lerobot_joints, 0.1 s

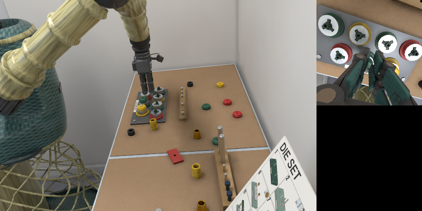R joints 128 22 52 123 -67 -55 97, 558 10 95, 0 0 -100, -24 -97 0, 10. Torso joints 533. Base. Camera 447 -1187 676, 10 87 -49, 97 -19 -13
{"j1.pos": 128.2, "j2.pos": 21.6, "j3.pos": 52.4, "j4.pos": 123.2, "j5.pos": -67.4, "j6.pos": -55.5, "j7.pos": 96.7, "grip.pos": 9, "t1.pos": 532.5, "forward.pos": 0.0, "left.pos": 0.0, "turn_left.pos": 0.0}

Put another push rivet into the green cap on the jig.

{"j1.pos": 128.2, "j2.pos": 21.2, "j3.pos": 52.4, "j4.pos": 124.4, "j5.pos": -67.6, "j6.pos": -54.8, "j7.pos": 98.0, "grip.pos": 0, "t1.pos": 531.9, "forward.pos": 0.0, "left.pos": 0.0, "turn_left.pos": 0.0}
